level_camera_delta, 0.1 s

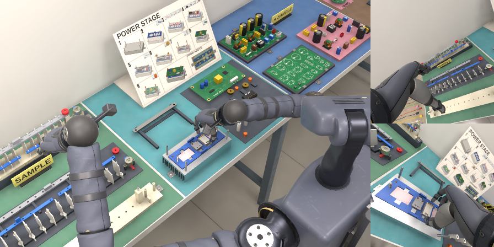R 77 1259 1048, 0 100 0, -68 0 73, 29, tips 14 18 124, 15 78 125, 6 45 63, -10 41 57, -22 41 51. L -287 980 741, 0 100 0, 77 0 -64, 96, tips 15 12 123, 21 -106 124, 4 -106 125, -13 -107 122, -28 -104 102. Base. Camera 1333, 1 75 66, 100 -1 0

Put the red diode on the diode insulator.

R503471503501504499499t500500500i500500500m500499505r500499506l500498505 L500500500 B500500500
